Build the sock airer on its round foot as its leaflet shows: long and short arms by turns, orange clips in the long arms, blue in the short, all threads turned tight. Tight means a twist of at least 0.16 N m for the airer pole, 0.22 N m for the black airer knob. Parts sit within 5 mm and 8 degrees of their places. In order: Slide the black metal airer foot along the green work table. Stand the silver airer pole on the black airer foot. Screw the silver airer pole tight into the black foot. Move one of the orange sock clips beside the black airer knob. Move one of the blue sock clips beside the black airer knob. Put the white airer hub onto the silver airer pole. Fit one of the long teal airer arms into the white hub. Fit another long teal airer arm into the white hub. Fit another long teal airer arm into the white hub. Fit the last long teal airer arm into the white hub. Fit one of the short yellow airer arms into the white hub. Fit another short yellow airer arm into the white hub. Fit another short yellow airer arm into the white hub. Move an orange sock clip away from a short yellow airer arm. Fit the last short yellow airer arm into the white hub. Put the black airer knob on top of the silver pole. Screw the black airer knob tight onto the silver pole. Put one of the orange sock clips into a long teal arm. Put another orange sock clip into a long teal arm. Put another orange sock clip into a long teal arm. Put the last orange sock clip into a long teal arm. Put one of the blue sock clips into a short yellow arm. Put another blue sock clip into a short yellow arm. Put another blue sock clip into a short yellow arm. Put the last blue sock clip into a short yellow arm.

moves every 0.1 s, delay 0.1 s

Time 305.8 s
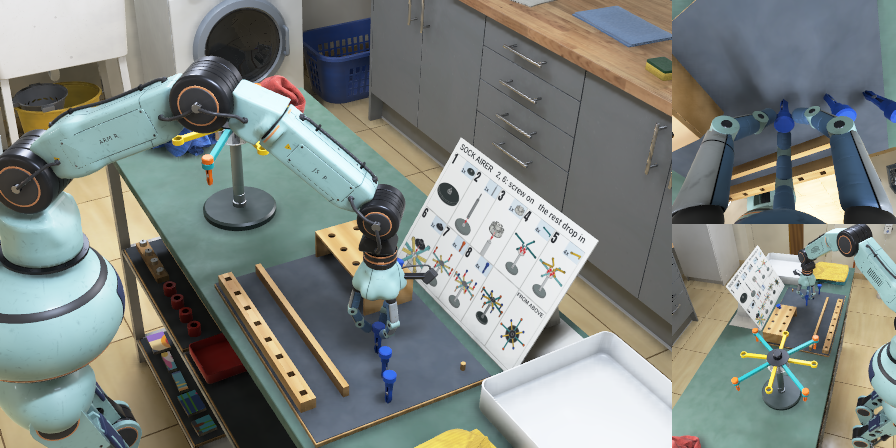C534 R522771564501600500450500413021t500481647i517510647m484509648e451661579

Rt500505497i492496496m508495495
Rt500509495i487493493m513492492
Rt500511495i486492492m514492492
hold
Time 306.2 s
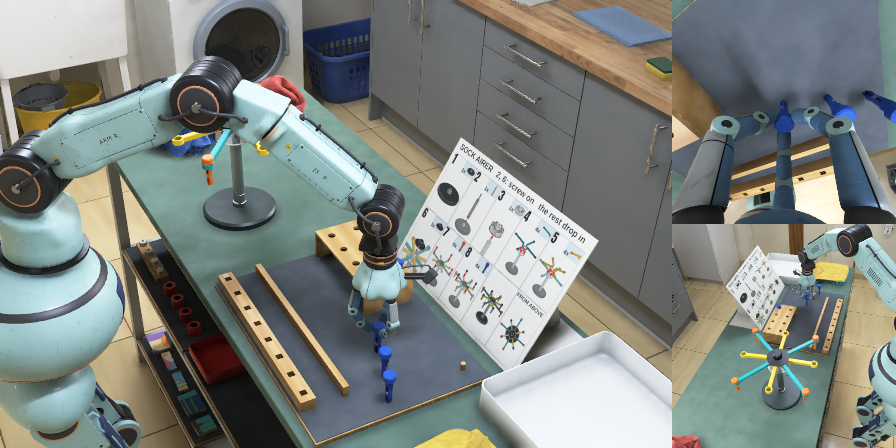C534 R522771564501600500450500413019t500482646i516509647m486508646e451661579

R500498500
R500488501
R498476503500499500500
R491468514500496500500
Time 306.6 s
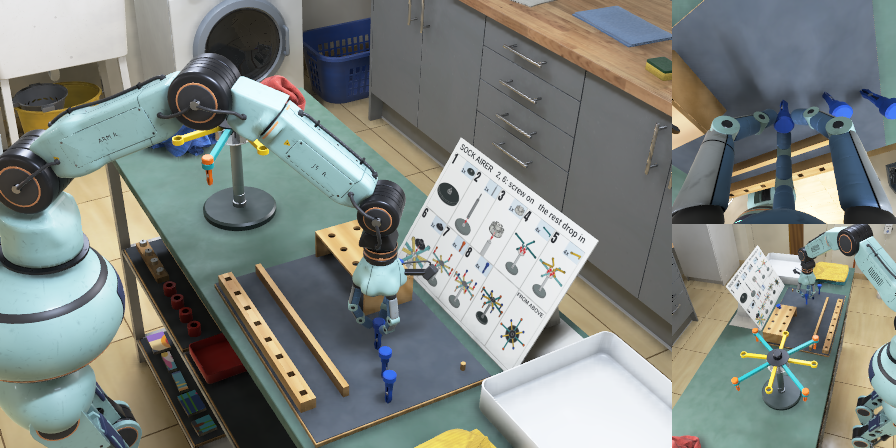C534 R522768565501600500450501413019t500483646i515509646m486508646e450660580

R483465526500493500500
R477467537500491500500
R473470545500489501500
R471472548500488501500
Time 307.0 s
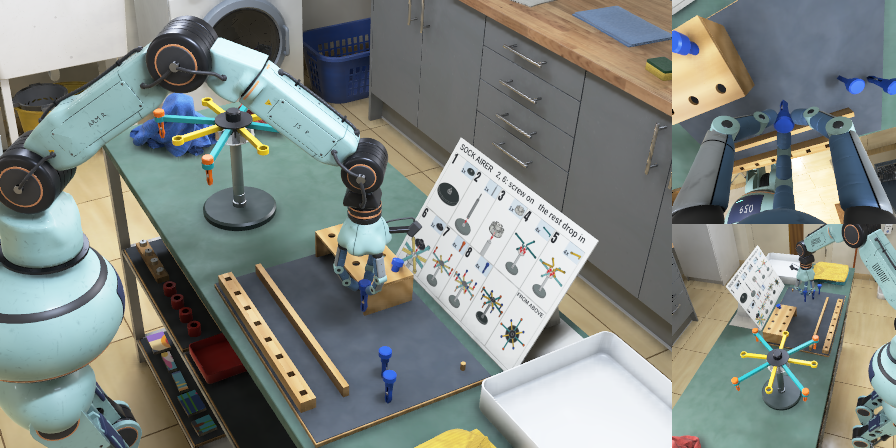C534 R514753577501600500460501408019t500483646i515509646m486508646e442646586

R470473550500487501500
R470473549500488501500
R470472549501488501500
R470472549501488501500
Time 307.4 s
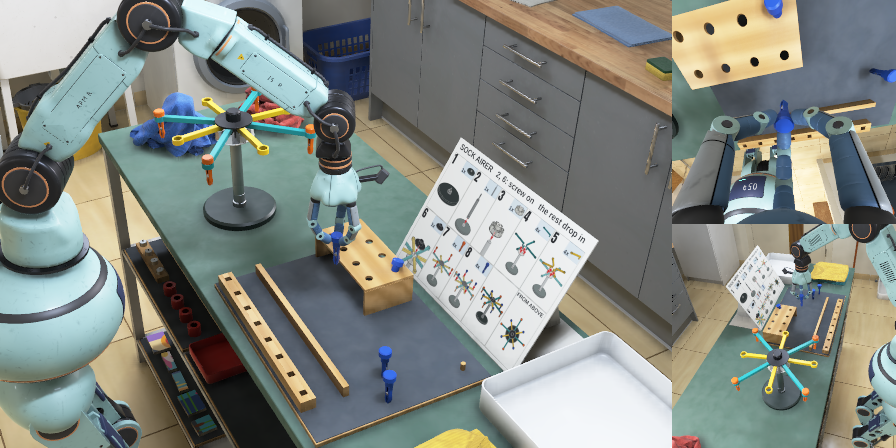C534 R501741598501600500478500402019t500483646i515509646m486508646e429633596

R470473549500487501500
R470473549500487501500
R471473549501488501500
R471473549501488501500
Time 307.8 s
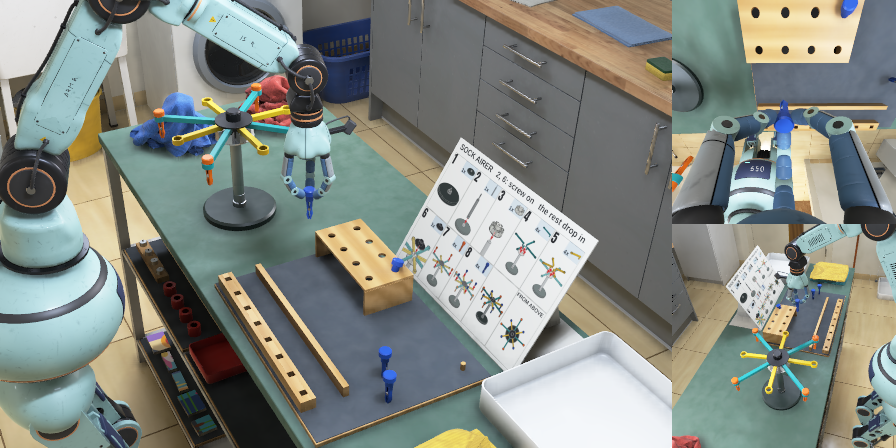C534 R488729620501600500497500400019t500483646i515509646m486508646e415624603

R470472549501488501500
R470473549500488501500
R470474550500488501500
R470476551501488501500
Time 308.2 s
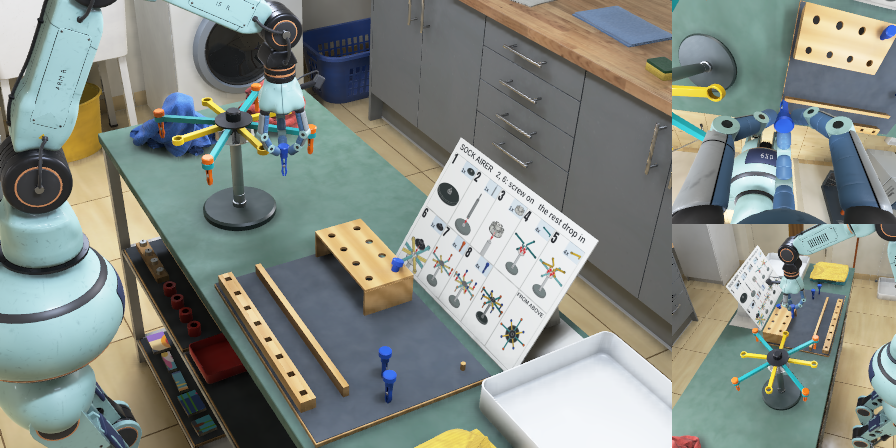C534 R475717641501600499515499401019t500483646i515509646m486508646e403619608

R469478552501487501500
R468482552501487501500
R468485553501487501500
R469489554500488501500i487491493
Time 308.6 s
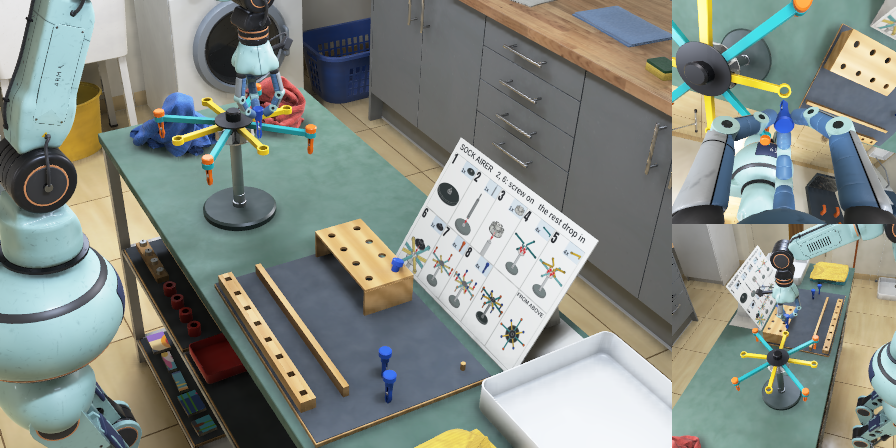C534 R461708663501600500534500406019t500483646i515509646m486508646e397618611

R468492555500488501500
R467496555501488501500
R466499555501488501500
R467501554501488501500
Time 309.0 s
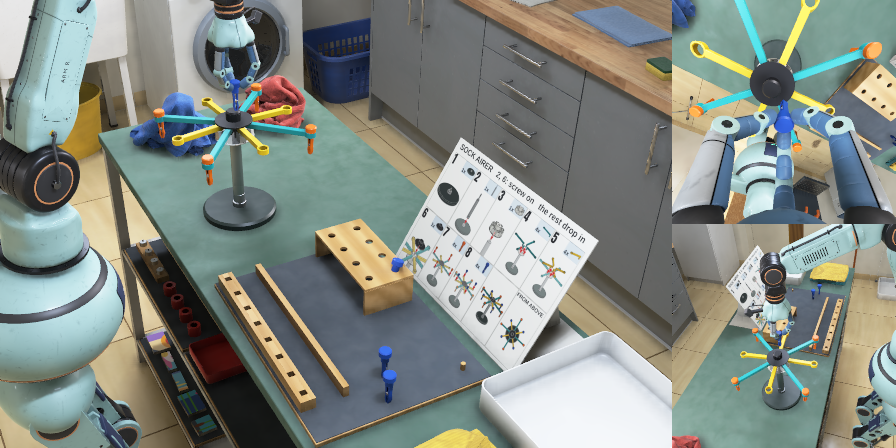C534 R447705687501600500550499414018t500482646i516508646m486508646e395619619

R467503555501488501500
R468507553501488500500
R470512549501488500500
R478516536501491501500
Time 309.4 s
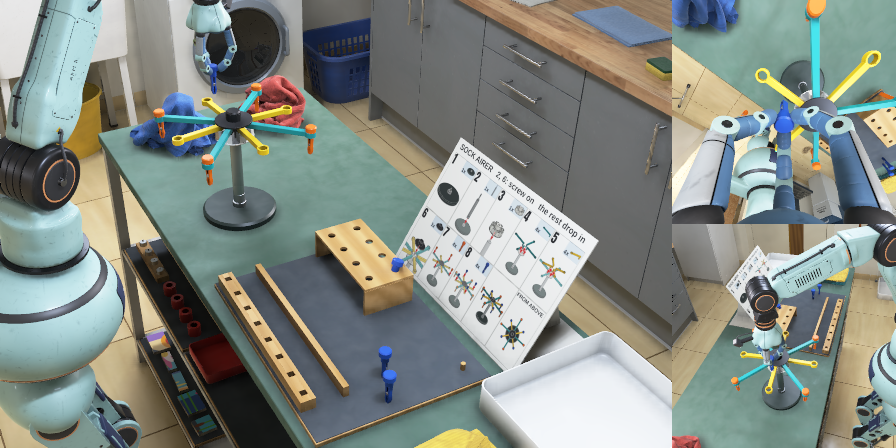C534 R433707710501600500565499424019t500482646i516508646m486508646e395624632

R487517523501494501500
R495511510
hold
hold
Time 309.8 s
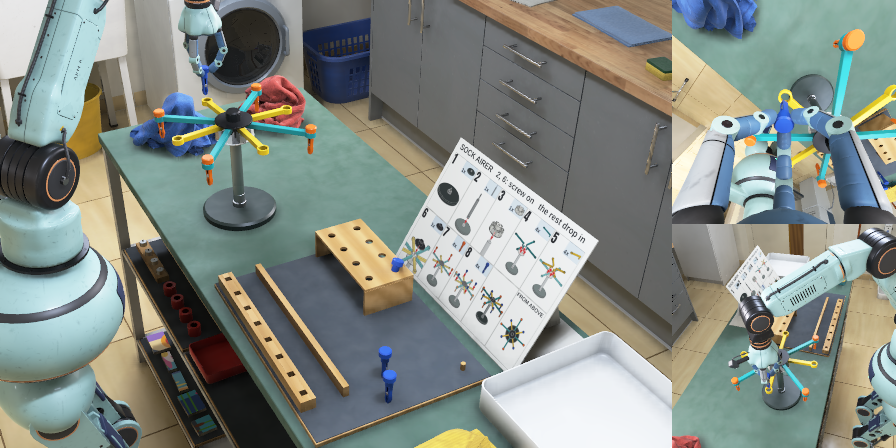C534 R428713719500600500571500429019t500482646i516508646m486508646e395629641

hold
hold
R501502501
R501503501501500499500
R501504501m512493494
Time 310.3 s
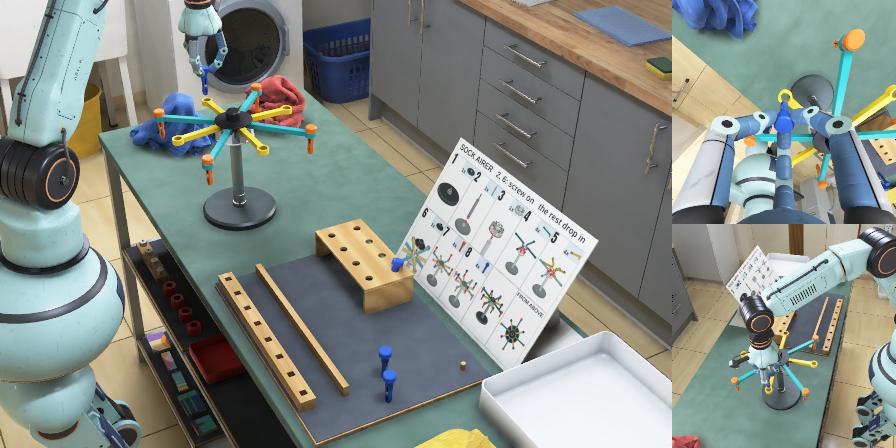C534 R428713719500600501571501429019t500482646i516508646m486508646e395629641

R501504500501500499500
R501507500
R501510500
R501514500
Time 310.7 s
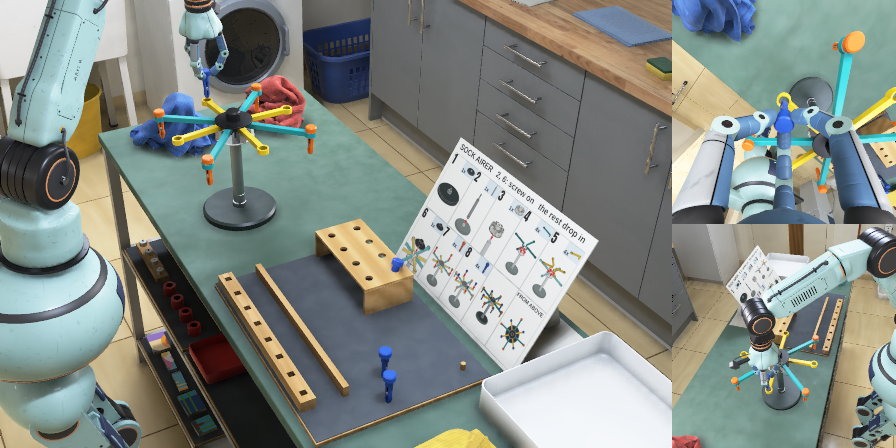C534 R428715719501600502571501429019t500482646i516508646m486508646e395629641

R500516500
R500517500
R500517500
R500514500
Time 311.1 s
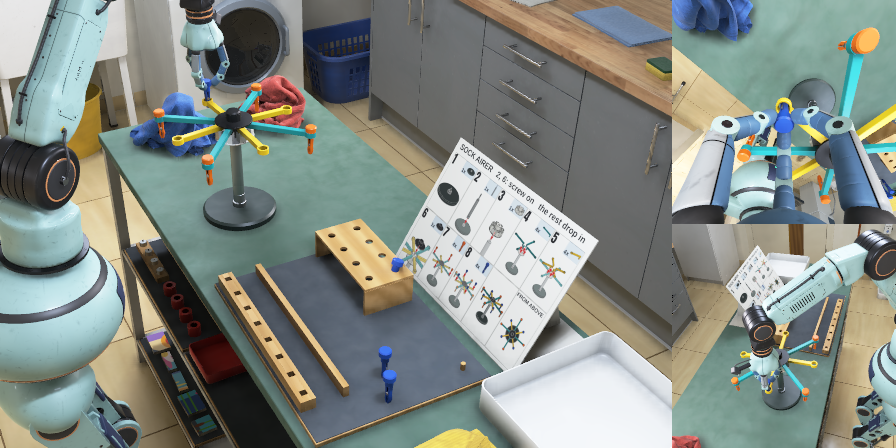C534 R428722719501600502571501429019t500482646i516508646m486508646e395630642

R500513500
R500511500
R500509500
R500505500
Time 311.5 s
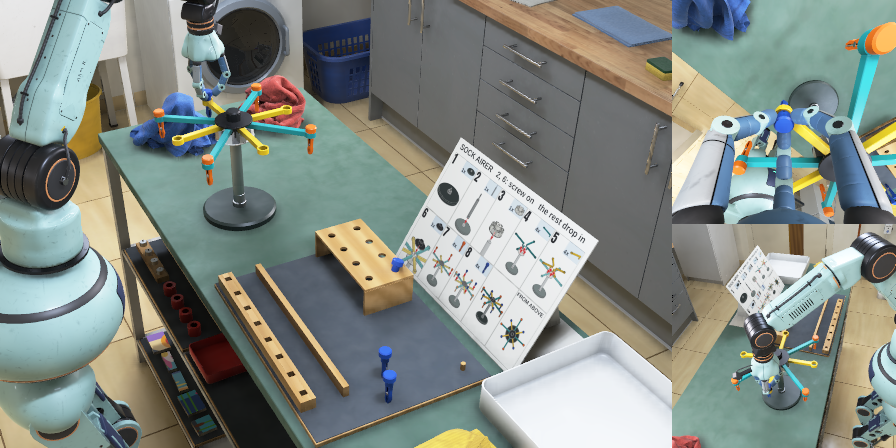C534 R429728719501600502571501429019t500482646i516508646m486508646e396632644

hold
hold
hold
Rt500505498i493496497m506496498
R500500500500501500500t500499500i499500500m501500500
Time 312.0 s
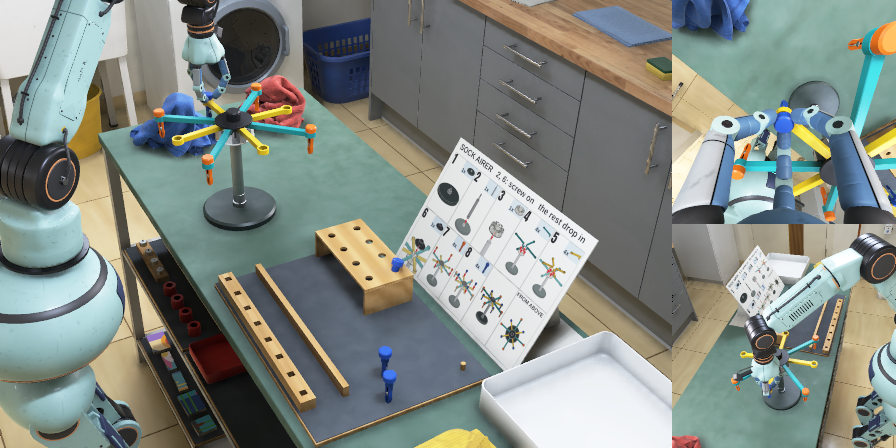C534 R429729719501600502571501429019t500482646i516508646m486508646e396632644

Rt500498500i502501500m498501500
R500498500500500500500t500496500i504502500m497502500
R500488500500499500500t500493499i506503499m493504499
R501477498t500494500i505503500m493504500
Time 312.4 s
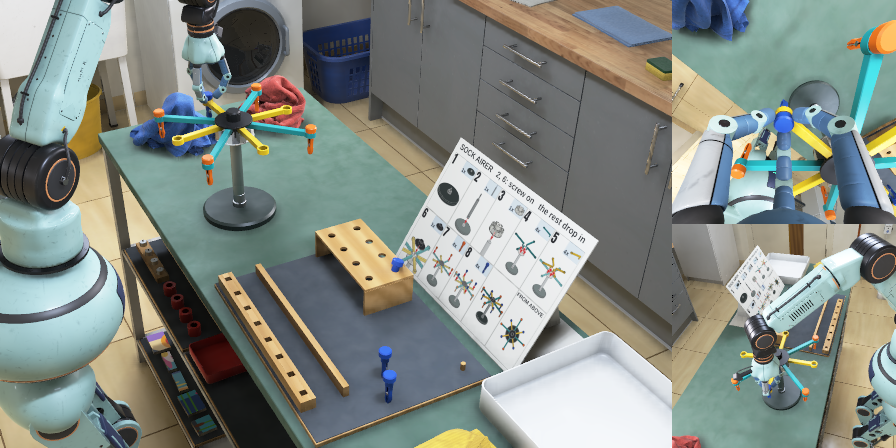C534 R429728719501600502571501429025t500479646i518510647m483510647e396632644

R507472487500501500500m495503500
R515474473500504500500
R523485459499506500500
R529495450499507500500
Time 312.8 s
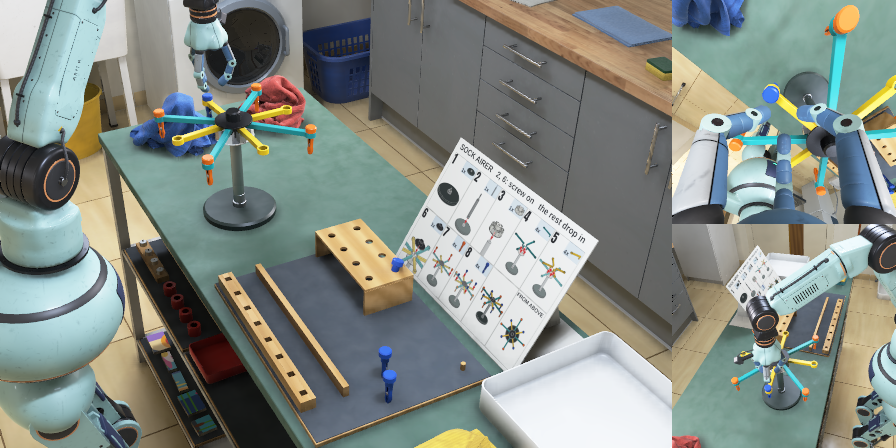C534 R433717711501600502568501427036t500474646i522512647m477513647e395627637

R531499447500508501500
R531500446500508501500
R531501446499508500500
R531501447499508499500
